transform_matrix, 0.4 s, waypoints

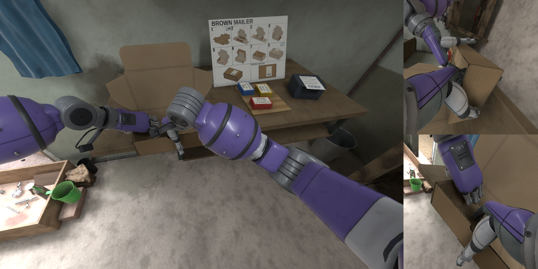R 530 12 839, -6 -2 -100, 94 34 -6, 94, tips 15 -8 124, 21 99 125, 4 103 124, -12 94 122. L 599 117 849, 58 1 -81, 6 100 6, 49, tips 15 -18 124, 21 -85 125, 4 -79 125, -12 -77 122. Base. Camera 181 -16 1245, 66 -13 -74, -19 -98 0
right matrix: -0.343 0.938 -0.055 0.530 0.939 0.342 -0.022 0.012 -0.002 -0.059 -0.998 0.839; gripper: 0.094; thumb: 0.015 -0.008 0.124; index: 0.021 0.099 0.125; middle: 0.004 0.103 0.124; ring: -0.012 0.094 0.122
left matrix: -0.810 0.064 0.584 0.599 0.086 0.996 0.009 0.117 -0.581 0.058 -0.812 0.849; gripper: 0.049; thumb: 0.015 -0.018 0.124; index: 0.021 -0.085 0.125; middle: 0.004 -0.079 0.125; ring: -0.012 -0.077 0.122
base: 0.000 0.000 0.000

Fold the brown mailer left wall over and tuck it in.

right matrix: -0.341 0.935 -0.100 0.528 0.940 0.339 -0.037 0.010 0.000 -0.107 -0.994 0.828; gripper: 0.091; thumb: 0.015 -0.007 0.125; middle: 0.004 0.098 0.126; ring: -0.013 0.094 0.122
left matrix: -0.844 0.000 0.537 0.604 0.040 0.997 0.063 0.122 -0.535 0.075 -0.841 0.844; gripper: 0.033; thumb: 0.015 -0.027 0.123; index: 0.020 -0.075 0.124; middle: 0.004 -0.075 0.125; ring: -0.012 -0.074 0.122
